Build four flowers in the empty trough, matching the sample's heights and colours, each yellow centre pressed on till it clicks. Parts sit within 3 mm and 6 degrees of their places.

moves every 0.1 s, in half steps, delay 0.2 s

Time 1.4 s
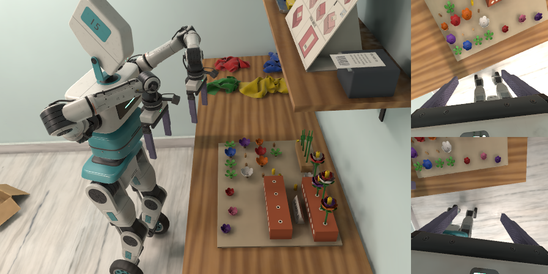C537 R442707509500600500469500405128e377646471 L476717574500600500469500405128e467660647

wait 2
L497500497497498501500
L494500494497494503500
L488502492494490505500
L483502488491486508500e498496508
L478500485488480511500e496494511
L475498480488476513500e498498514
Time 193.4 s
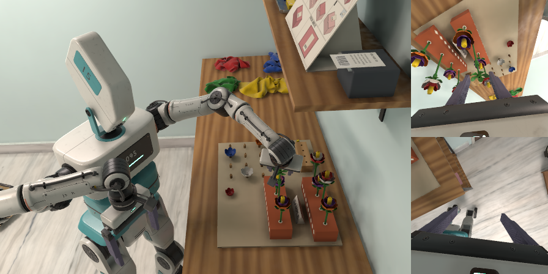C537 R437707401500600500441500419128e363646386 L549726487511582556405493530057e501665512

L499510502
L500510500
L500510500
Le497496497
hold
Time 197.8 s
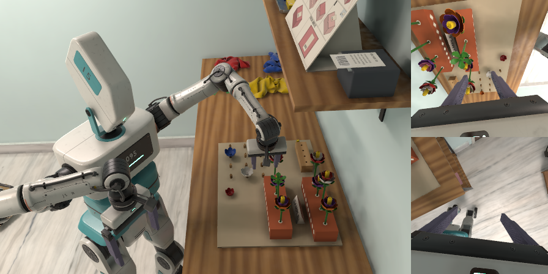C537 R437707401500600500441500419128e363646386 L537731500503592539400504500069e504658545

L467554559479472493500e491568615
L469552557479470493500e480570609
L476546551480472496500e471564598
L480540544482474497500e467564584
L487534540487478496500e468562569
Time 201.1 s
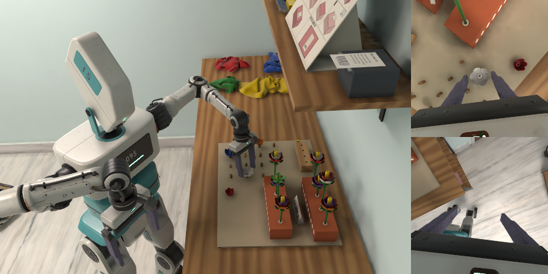C537 R437707401500600500441500419128e363646386 L524779543510599490427500432065e474705610

hold
L500500500500500500497
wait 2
L500486500
L501470498
L501450498
L502432494
L509416480
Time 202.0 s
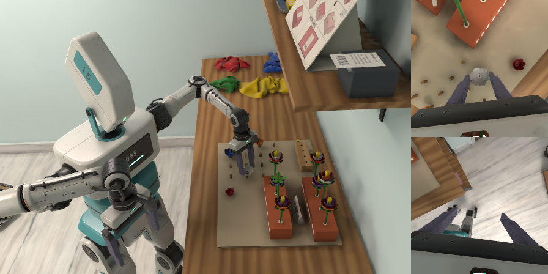C537 R437707401500600500441500419128e363646386 L524776543510599490427500432056e474705610

L516406461
L519404452
L523404448
L524406445
L525410441
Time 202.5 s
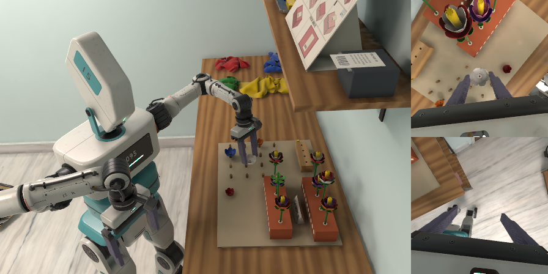C537 R437707401500600500441500419128e363646386 L527755537510599490427501432056e482699606

L530420432e550434440
L535432421
L538444411
L540454408
L540456406
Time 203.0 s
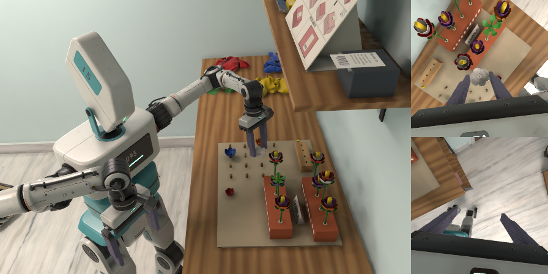C537 R437707401500600500441500419128e363646386 L535730518510599490427500432056e497682590

L540456406
L538458411e521460408
L536464419e513466412
L527472439e506476433
L518482462e504488455
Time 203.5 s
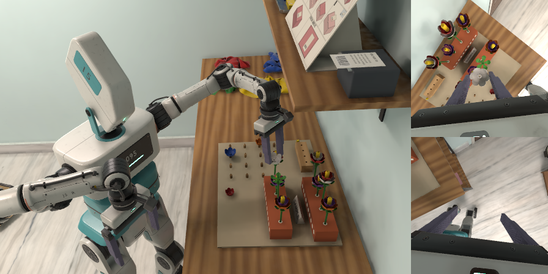C537 R437707401500600500441500419128e363646386 L546717493509599491427500432056e506669564

L510490482e500494481
hold
hold
hold
L496508505
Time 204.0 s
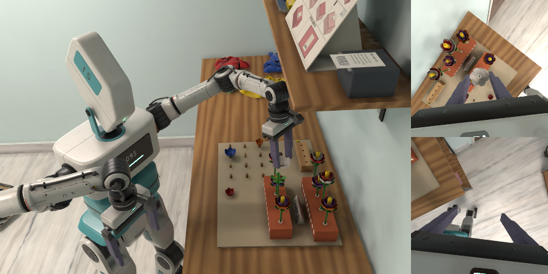C537 R437707401500600500441500419128e363646386 L550713483509599490427500432056e507665553

L493516510
L489526513
L489532513
L491532508
L495524503
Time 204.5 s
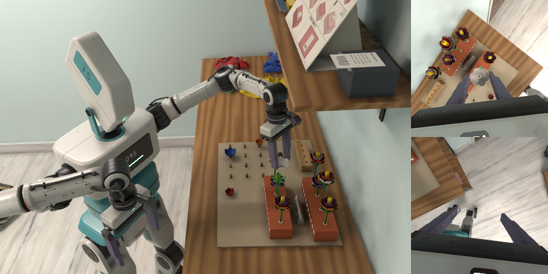C537 R437707401500600500441500419128e363646386 L549716485510599490427501432056e507667556

L499514502
hold
L500500500
hold
hold
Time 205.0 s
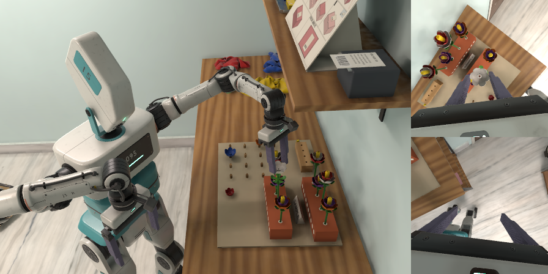C537 R437707401500600500441500419128e363646386 L548721486510599490427500432056e508670559

hold
L500502500
L500506500
L500510500
L500510500
L500510500
L500510500
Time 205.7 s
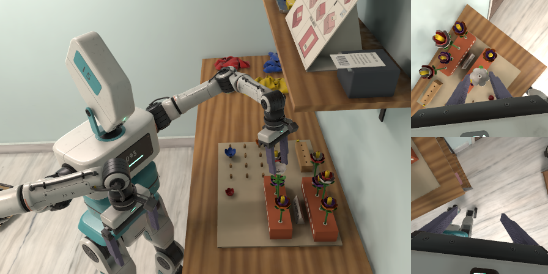C537 R437707401500600500441500419128e363646386 L547723486510599490427500432056e508670559

L500510500
L500510500
L500510500
L500510500
L501510498
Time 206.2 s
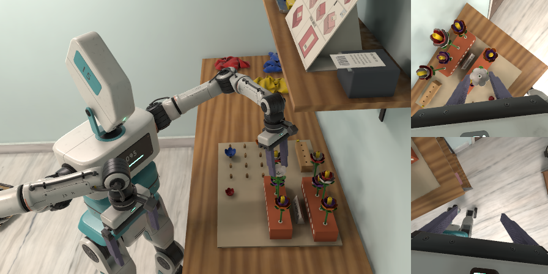C537 R437707401500600500441500419128e363646386 L547725486510599490427501432056e508671559

L501510498
L501510498
L500510500
L502510501
L502508501
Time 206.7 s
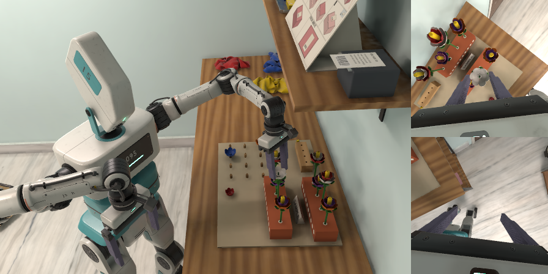C537 R437707401500600500441500419128e363646386 L548728486510599490427500432056e509672559

L501506498500500500512
hold
hold
hold
hold
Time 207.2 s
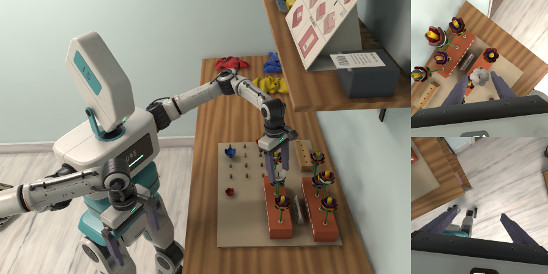C537 R437707401500600500441500419128e363646386 L548730486510599490427500432068e509673559

hold
L500486500e496488501
L499470502
L494456505
L486456510
L473482521
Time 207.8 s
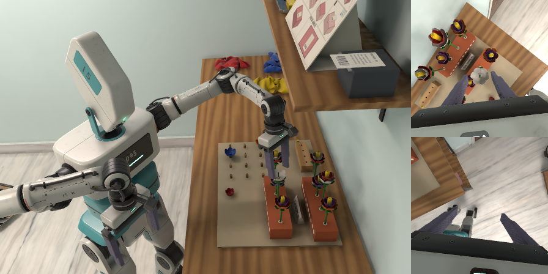C537 R437707401500600500441500419128e363646386 L548726486510599490427500432068e508671559

L459516531500500500484
L445544541
L437558547e482528570
L434566549e480534569
L434568549e480538565
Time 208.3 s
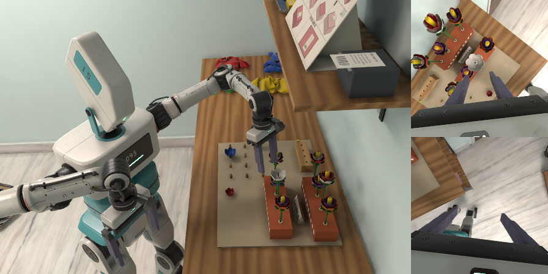C537 R437707401500600500441500419128e363646386 L537728494510599490427501432052e506673569

L437572547e477538560
L438574545
L440576544
L443578543
L443578541
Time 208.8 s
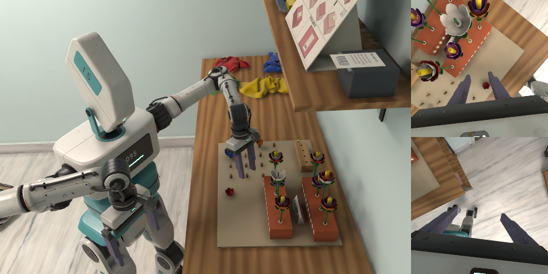C537 R437707401500600500441500419128e363646386 L521745505510599490427501432052e500683586

L445578541
L453576536
L464572527
L478558516
L489540507
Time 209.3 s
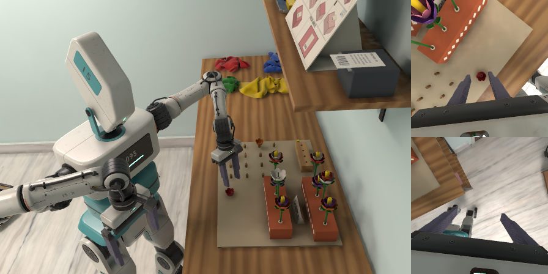C537 R437707401500600500441500419128e363646386 L505768517510599490427500432052e492694598

L497520501
hold
hold
hold
L502516501
L502530501
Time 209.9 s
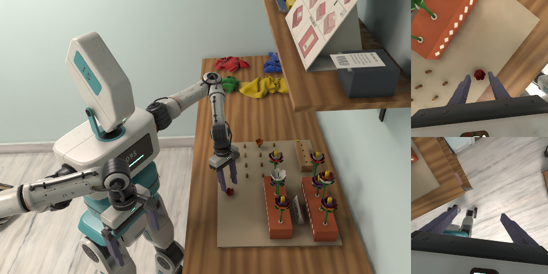C537 R437707401500600500441500419128e363646386 L503775518510599490427500432052e490696599

L500534500
L500530500
L500518500
L500506500
hold
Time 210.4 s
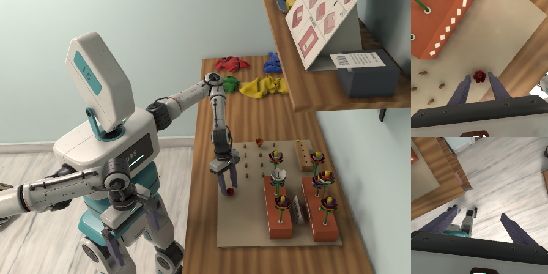C537 R437707401500600500441500419128e363646386 L503782518510599490427500432052e492696597

L498500499499500502484
hold
hold
hold
hold
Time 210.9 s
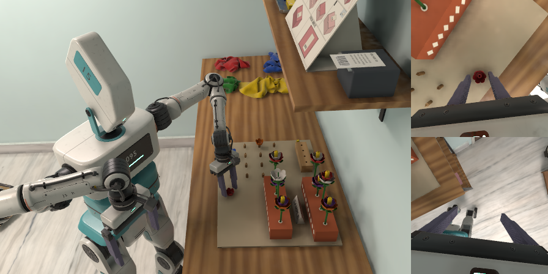C537 R437707401500600500441500419128e363646386 L503783518509599490427500432052e492697597

hold
hold
L502500501501500498497
L500500500501500498497
L500500500500500500497
L500500500499500502497
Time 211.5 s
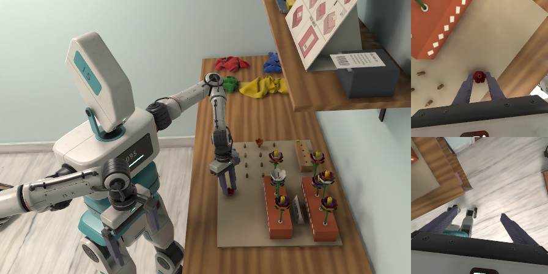C537 R437707401500600500441500419128e363646386 L504783518510599490427500432039e492697597

hold
hold
L500486500
L500472500
L500454500
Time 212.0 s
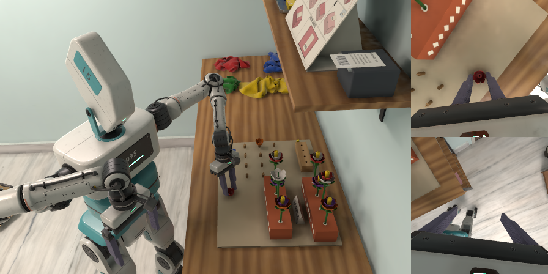C537 R437707401500600500441500419128e363646386 L503783518509599490427500432039e492697598

L503440497
L519426485
L538416472
L549414465
L552416462
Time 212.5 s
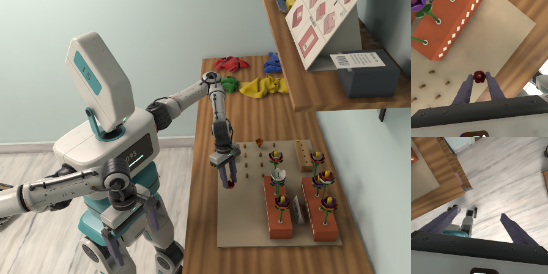C537 R437707401500600500441500419128e363646386 L505769517509599489427500432039e491695598

L554418460e531456455
L555418459e529454455
L554416460
L552418460
L554418460
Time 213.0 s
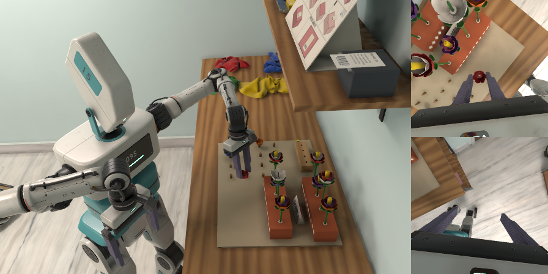C537 R437707401500600500441500419128e363646386 L519746507509599490427499432039e499685587

L557420459
L563430453
L568444450e516460430
L566462451
L557476459
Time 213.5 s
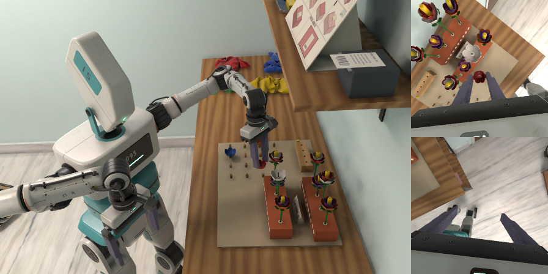C537 R437707401500600500441500419128e363646386 L535724495508599490427499432039e506675571

L538502474
L520518490
L509516497499500497500
L503506499499500497500
hold
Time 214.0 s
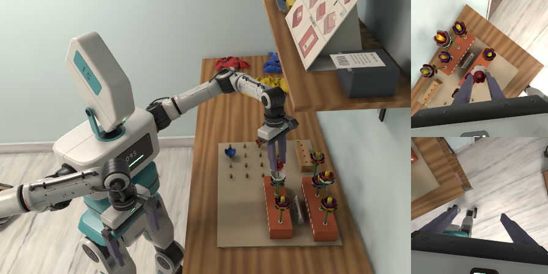C537 R437707401500600500441500419128e363646386 L547720486508599490427499432039e508671558

hold
hold
L502504501
L500510500
L500512500
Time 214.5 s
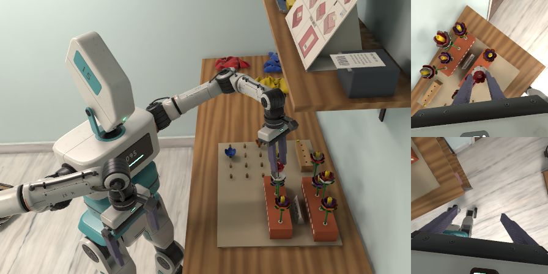C537 R437707401500600500441500419128e363646386 L547721486510599489427500432039e508671559

L500510500
L500510500
L500512500
L500512500
L502510501
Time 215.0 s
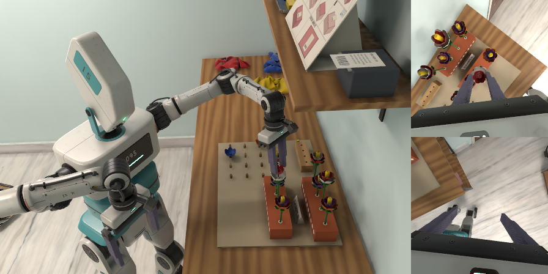C537 R437707401500600500441500419128e363646386 L547724486510599489427500432039e509672559

L502510501
L501510498
L501510498
L501508498500500500511
hold
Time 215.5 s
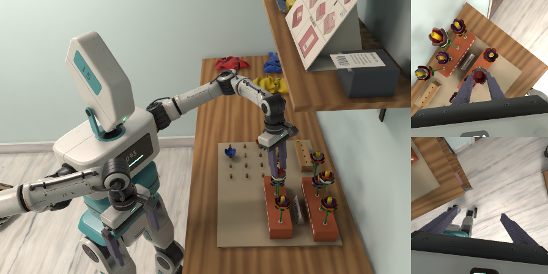C537 R437707401500600500441500419128e363646386 L548727486509599490427500432039e509674560

L500502500
hold
hold
hold
hold
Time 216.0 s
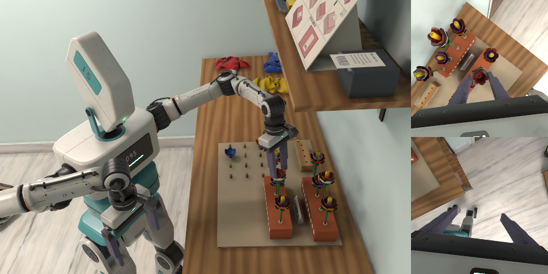C537 R437707401500600500441500419128e363646386 L548728486510599490427500432050e509674560

hold
L500484500
L499468502
L502454507e492478498
L507450519
L513468531500494500500
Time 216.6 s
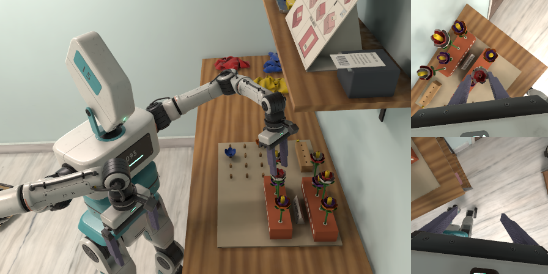C537 R437707401500600500441500419128e363646386 L548723486509599490427500432050e509673559

L519496546500488500472
L528520565501484498500
L535532582499482497500
L536538591499482497500e483526566
L538538594499482497500
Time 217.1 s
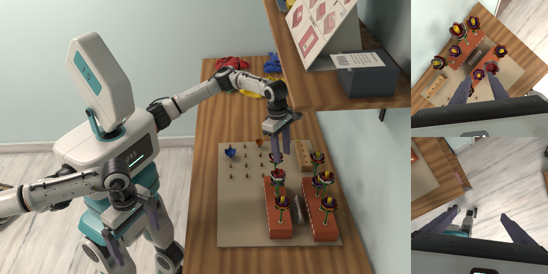C537 R437707401500600500441500419128e363646386 L552719497511599490432500427050e507672565

L538538594501480498500
L540540594501480498500
L540540594501480498500
L540540594499480496500
L538542594499480496500
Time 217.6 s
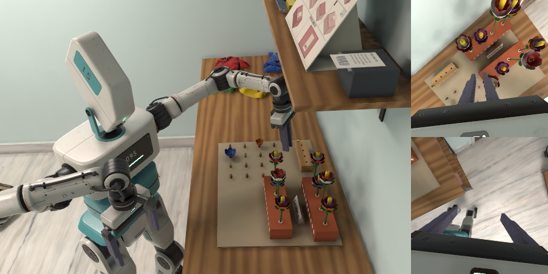C537 R437707401500600500441500419128e363646386 L562730522514599491446500416022e502681581

L536542591501480498500
L537544589501480498500
L537548589499480497500
L537550589499480497500
L535552589499482496500e489506513
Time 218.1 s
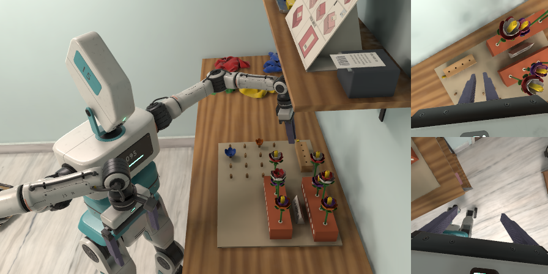C537 R437707401500600500441500419128e363646386 L573743550518598494465501406022e497688591

L535552589501482496500e493506510
L536550587499480496500
L537552589499480497500
L538550587501480498500
L534546580501482496500
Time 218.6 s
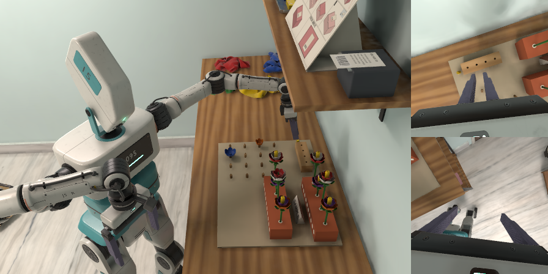C537 R437707401500600500441500419128e363646386 L582756572521598496480500402022e495692594

L528542570501484496500
L521540553501488498500
L516540535501492498500
L510540520
L505534510501498498500
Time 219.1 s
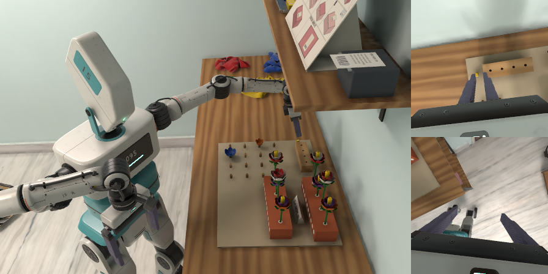C537 R437707401500600500441500419128e363646386 L590769593523597499496500400022e500694588

L501520503
hold
hold
hold
L499514502
L499528502
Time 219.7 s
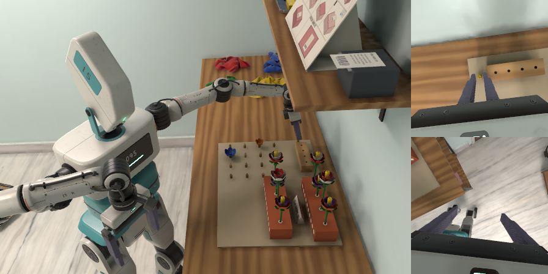C537 R437707401500600500441500419128e363646386 L591775595524597500498500400022e501697586

L500532500
L501528498
L501516498
hold
hold
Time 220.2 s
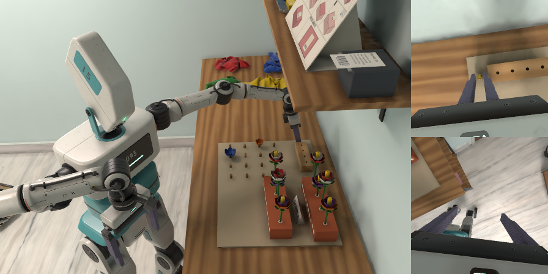C537 R437707401500600500441500419128e363646386 L591781595524597500498500400022e502700584

L499500502499500502478
hold
L501500498500500500500
hold
hold
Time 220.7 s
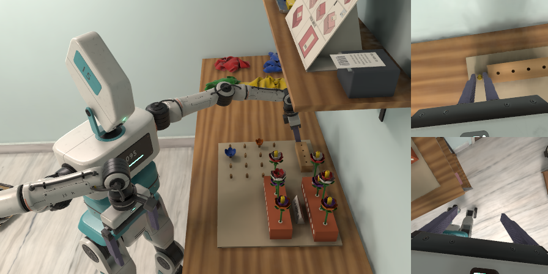C537 R437707401500600500441500419128e363646386 L591782595523597499498500400022e503700583

L499500502
hold
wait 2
L500488500
L500472500
L499454497
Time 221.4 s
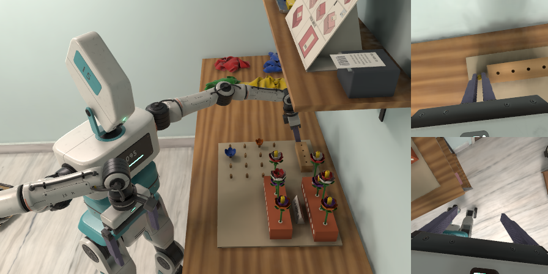C537 R437707401500600500441500419128e363646386 L591782595524597500498500400013e503700584

Re502500501 L498442493e491470514
L494446486500504500500
L487456469500508500500
L479460447500512500500
L472456428500514500500
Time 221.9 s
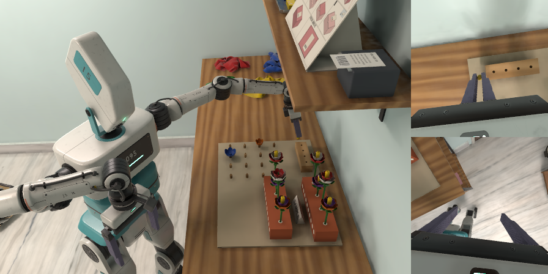C537 R437707401500600500441500419128e363646386 L591771594524597499498500400013e500695587

L465454418499518502500
L465452411499520502500
L464452409499520502500
L464450409497520501500
L463450411497520501500
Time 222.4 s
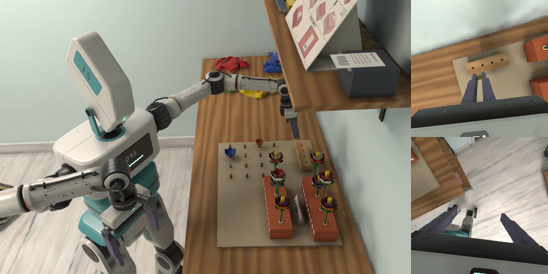C537 R437707401500600500441500419128e363646386 L583758574524597496482501402013e494693595

L463452411499520502500
L464452409499520502500e509478486
L463450411499520502500
L465448411500520500500
L463452411500520500500
